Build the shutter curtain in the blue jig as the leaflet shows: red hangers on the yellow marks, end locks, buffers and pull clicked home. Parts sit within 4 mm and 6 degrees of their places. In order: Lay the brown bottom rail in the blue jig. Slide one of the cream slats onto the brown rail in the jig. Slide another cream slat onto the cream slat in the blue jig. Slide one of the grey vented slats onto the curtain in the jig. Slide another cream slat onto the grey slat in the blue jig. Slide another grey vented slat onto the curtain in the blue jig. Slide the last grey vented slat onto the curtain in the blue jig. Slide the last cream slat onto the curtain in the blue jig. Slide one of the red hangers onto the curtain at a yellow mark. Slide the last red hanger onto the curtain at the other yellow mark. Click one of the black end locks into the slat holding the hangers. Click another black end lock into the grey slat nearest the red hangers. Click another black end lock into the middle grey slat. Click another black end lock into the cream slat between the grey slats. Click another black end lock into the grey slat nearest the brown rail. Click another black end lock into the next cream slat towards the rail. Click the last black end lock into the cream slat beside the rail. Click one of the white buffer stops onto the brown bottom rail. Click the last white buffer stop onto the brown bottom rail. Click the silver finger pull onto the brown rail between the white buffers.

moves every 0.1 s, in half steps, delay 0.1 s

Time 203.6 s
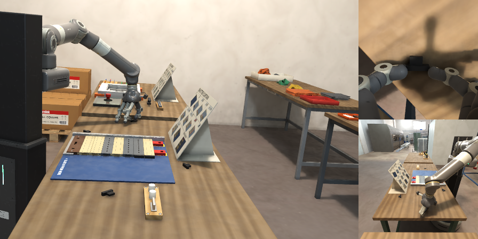C514 R443636788509599489450495413034t500470657i530613665m500527660r470613666e366517749

R500474497
R500466483500494500500i500499501
R502462462500486500500
R507458435500476500500m500498500
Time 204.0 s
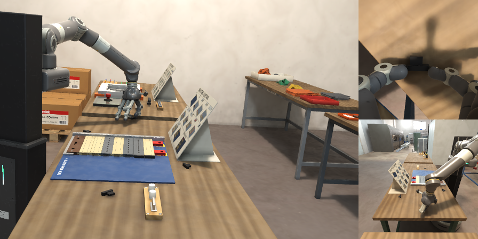C514 R443631786510599489452495412034t500470658i530613665m500527659r470613666e365512749

R506458411500468500500
R507462394499462499500
R508470387497458500500t500502500m500497499
R510480383499458501500
